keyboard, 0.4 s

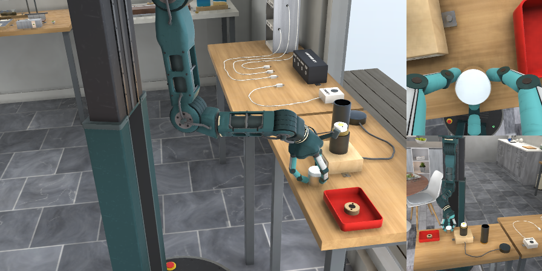R 295 752 1114, 31 95 -1, -52 16 -84, 43, tips 0 -31 151, 25 14 151, -25 14 151. Base. Camera 1579, -2 47 88, 100 5 0

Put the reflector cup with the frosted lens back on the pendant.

> r7 x16 thumb 0 2 -1 index -3 -2 -1 middle 2 -2 -1
